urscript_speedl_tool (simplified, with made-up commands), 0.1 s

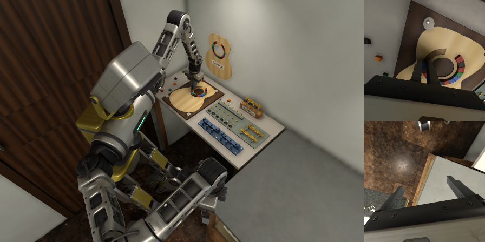R 38 729 265, 0 100 0, 31 0 95, 110. L 2 924 1076, -8 99 7, 75 11 -65, 13. Base. Camera 950, -6 76 65, 100 8 0

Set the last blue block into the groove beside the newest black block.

right: speedl(in_tool([0.000, 0.000, 0.000, 0.00, 0.00, 0.00]), a=5)
right: rq_move(0)
left: speedl(in_tool([0.003, -0.001, 0.021, 0.00, 0.00, 0.00]), a=5)
left: rq_move(255)
set_base([0.000, 0.000, 0.00])
